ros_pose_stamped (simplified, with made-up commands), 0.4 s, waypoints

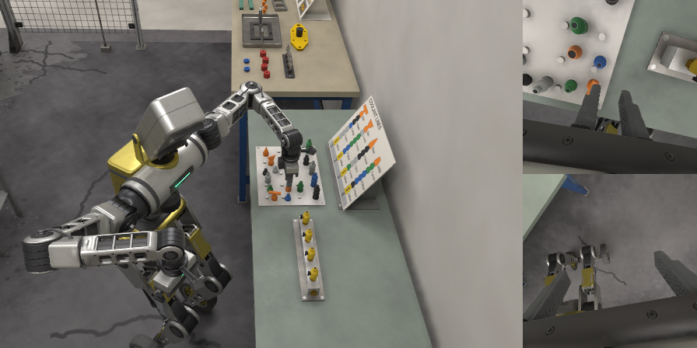R 334 -315 1094, 0 0 -100, 0 -100 0, 110. L 303 386 897, 1 0 -100, 58 -81 0, 25. Base. Camera 829 -810 2193, -34 63 -70, 86 50 3
right_pose: {position: {x: 0.3344, y: -0.3148, z: 1.0938}, orientation: {x: -1.000, y: 0.000, z: 0.000, w: 0.000}}
right_gripper: {position: 0.1100}
left_pose: {position: {x: 0.3029, y: 0.3858, z: 0.8973}, orientation: {x: -0.952, y: -0.305, z: -0.006, w: 0.000}}
left_gripper: {position: 0.0254}
base: {forward: 0.0000, left: 0.0000, turn_left: 0.000}

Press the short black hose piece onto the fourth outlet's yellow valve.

right_pose: {position: {x: 0.3343, y: -0.3150, z: 1.0938}, orientation: {x: -1.000, y: 0.000, z: 0.000, w: 0.000}}
left_pose: {position: {x: 0.1670, y: 0.4762, z: 0.8676}, orientation: {x: -0.978, y: -0.207, z: 0.001, w: 0.002}}
base: {forward: -0.0002, left: 0.0000, turn_left: 0.000}
